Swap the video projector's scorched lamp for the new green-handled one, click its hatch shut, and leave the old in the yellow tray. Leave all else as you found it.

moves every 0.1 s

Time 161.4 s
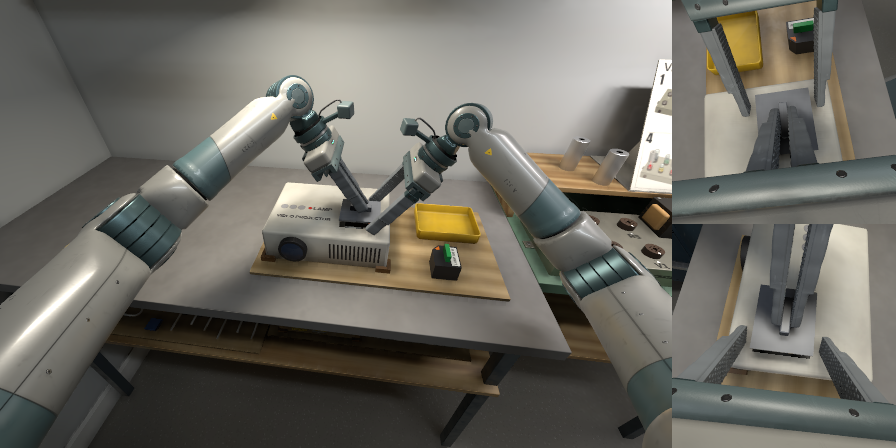C540 R519607386442581508514500599100e606595326 L514600386554584493486500401011e426572330

R499503498 L468484504
R499496498e495499503 L450489506e473498496
R500488498500499498460e494495505 L438494507
R503481497500500497460 L435498507
R506476497500500496460 L438500505
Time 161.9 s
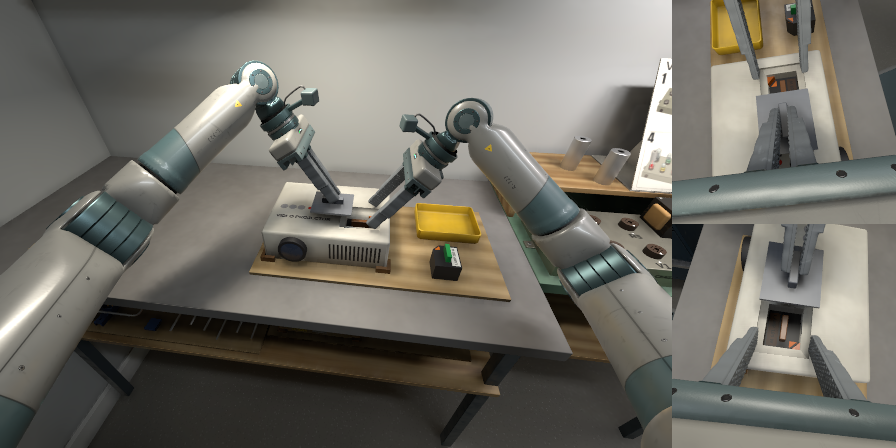C540 R519604385444582508514500599060e605594326 L496596388554584493487500401010e415571327

R506480496500500496464 L451500503
R505486497500500497500 L465500502
L480500501
R502496499
hold
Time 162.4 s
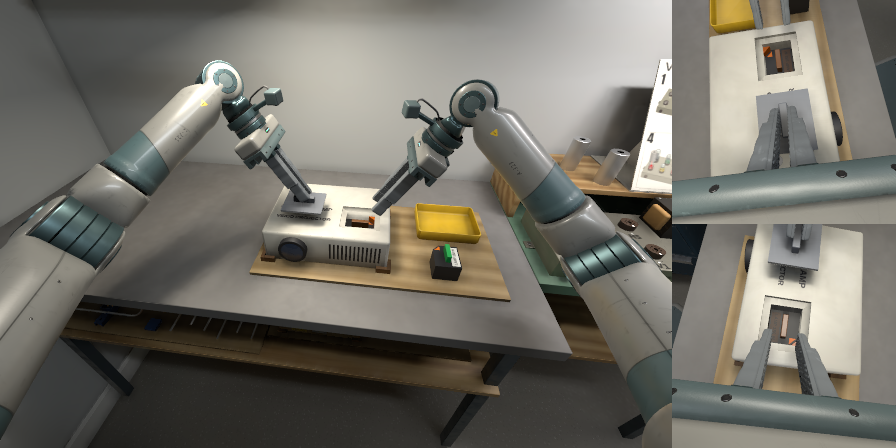C540 R521599384447584508514500599024e605590328 L482597390554584492486500401010e407571326

hold
hold
hold
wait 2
R495504499500500499500
R489509500
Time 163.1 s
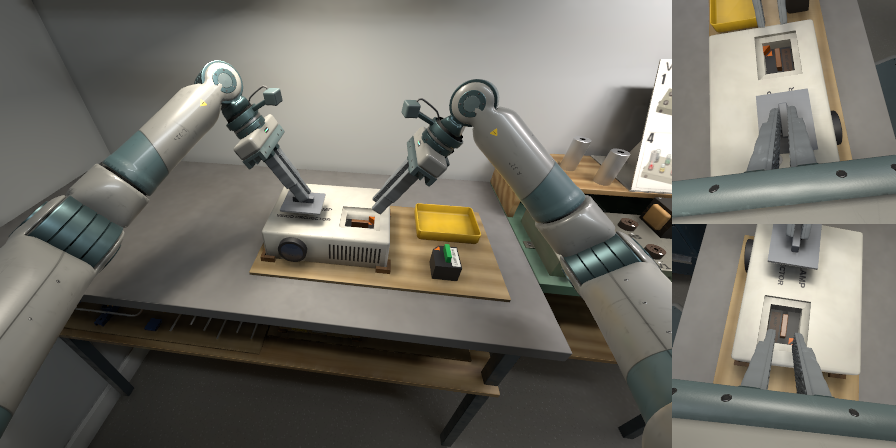C540 R521600384447585508514500599024e605590328 L482597390554584493486500401010e407571326

R481517501
R475523503 L499499499
R476526502
R481526501
R488523500500500500500
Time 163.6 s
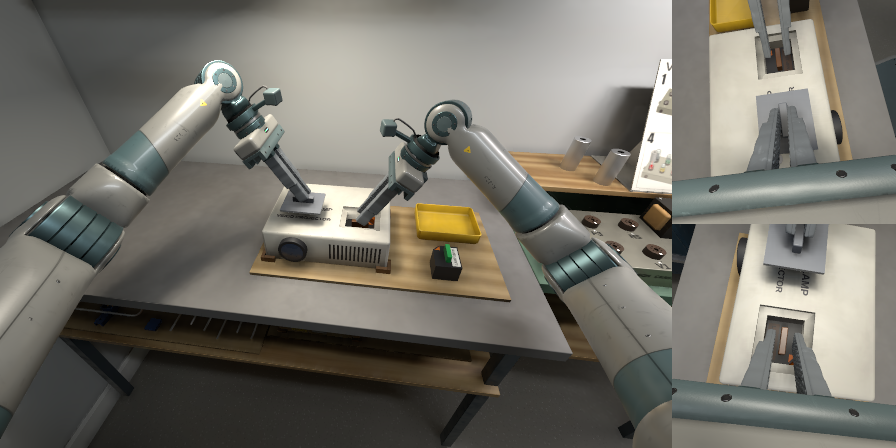C540 R513609386448585508514500599024e600594329 L482597390554584492486500401010e407571325

R492519500
R495512499
hold
R499501499
R500499499500500500476
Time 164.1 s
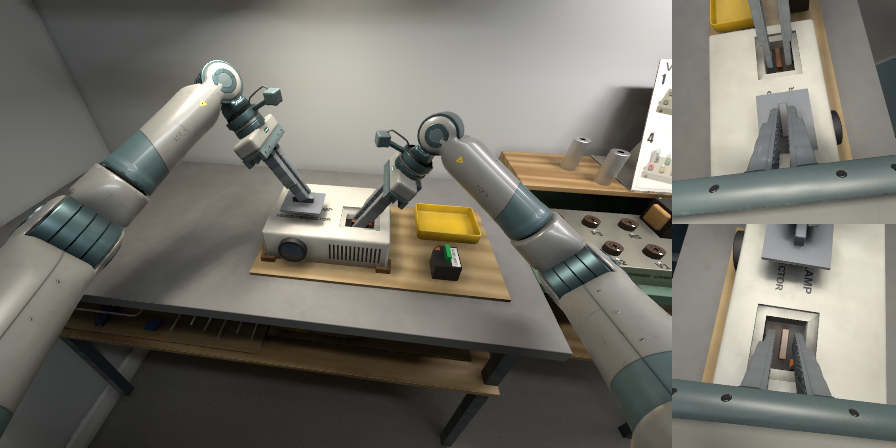C540 R511613386448585507514500599023e599597328 L482597390554584492486500401010e407571326

hold
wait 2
R500498499
R499492499
R499484499
R499473499
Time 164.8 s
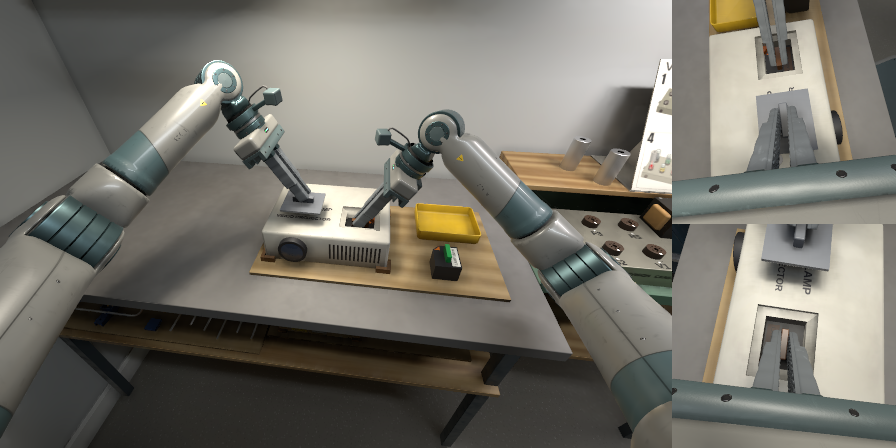C540 R511612386448585507514500599009e599596328 L482597390554584492486500401010e407571325

R499464499
R500456498
R502452499
R511450502500501500500
R524453505e512465505
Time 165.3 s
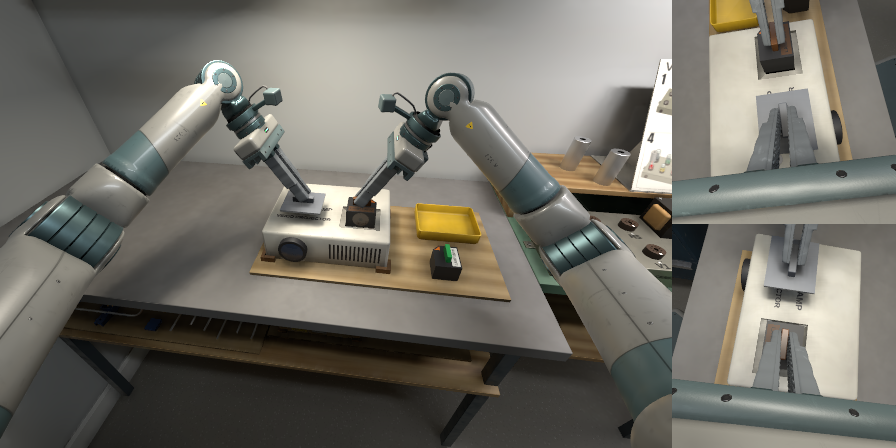C540 R511598386448585507514500599009e598586333 L482597390554584492486500401010e407571325

R543468510500502500500e525470497
R557485514500503500500
R566498517500503500500
R570503519501503500500
R571505519501503500500
